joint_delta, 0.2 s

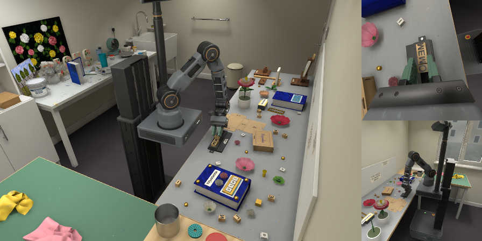R joints -44 41 129 -45 54 1, 310 90 865, 7 -73 -68, -99 3 -14, 25. Torso joints 541. Base. Camera 653 -1017 1677, -39 76 -53, 90 43 -5

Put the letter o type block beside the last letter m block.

R500515495494492509495 B500500500
